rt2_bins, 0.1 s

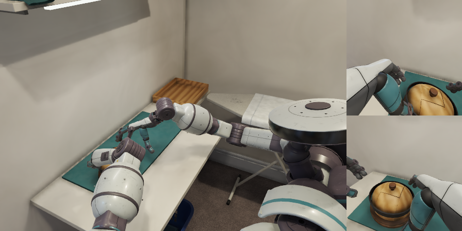R 836 -42 137, -3 41 -91, 100 7 0, 119, tips 21 -41 133, 30 156 134, 6 157 135. L 827 133 181, 35 -48 -81, -81 -58 -1, 70, tips 21 -13 153, 30 -103 154, 6 -103 155. Base. Camera 129 717 936, 46 -72 -52, -85 -53 -1

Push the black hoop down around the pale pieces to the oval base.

0 125 122 123 137 128 130 0 128 128 128 128 128 128 128 128 128 124 123 118 128 128 128 105 128 128 128 128 128 128 128 128 128 128 128 128
